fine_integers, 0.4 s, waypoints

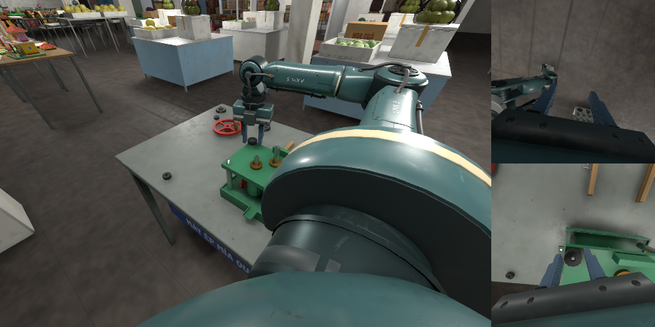R 357 -496 963, 0 0 -100, -95 -31 0, 40. L 299 381 1077, 0 1 -100, 100 2 0, 60. Base. Head -54 41. Camera 78 -68 1308, 44 -61 -66, -81 -58 0
35721,-49605,96306,25436,-18386,-37,4025,29869,38102,107676,-21904,-22359,-89,6029,0,0,0,-9489,7194

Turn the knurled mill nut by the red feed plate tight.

35732,-49624,96306,17605,-26005,-43,71,29889,38087,107677,-21901,-22357,-89,6029,-2,-14,-3,-9478,7194
